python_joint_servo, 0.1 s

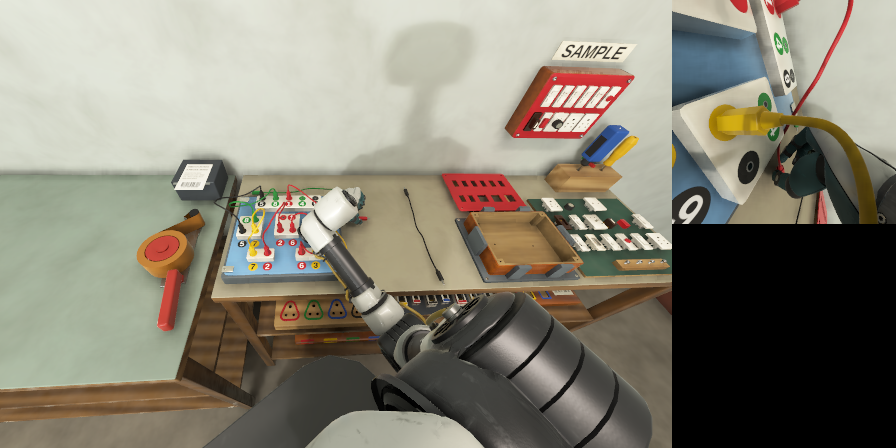R joints 11 15 108 -27 -88 7, 431 -430 19, -22 -53 -82, 92 -39 0, 4, tips 15 33 124, 15 61 126, 7 43 74, -10 40 66, -21 39 60. Torso joints 284. Base. Head -38 46. Camera 95 -53 578, 48 -42 -77, -61 -79 5
arm.servo_j([0.192, 0.257, 1.878, -0.479, -1.534, 0.126])
arm.gripper.move(0.004)
arm.move_thumb(0.015, 0.033, 0.124)
arm.move_index(0.015, 0.061, 0.126)
arm.move_middle(0.007, 0.043, 0.074)
arm.move_ring(-0.010, 0.040, 0.066)
arm.move_little(-0.021, 0.039, 0.060)
torso.move(0.284)
base.move(0.000, 0.000, 0.000)
head.move(-0.662, 0.806)

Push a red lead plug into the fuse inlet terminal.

arm.gripper.move(0.000)
arm.move_thumb(0.015, 0.038, 0.124)
arm.move_index(0.016, 0.055, 0.126)
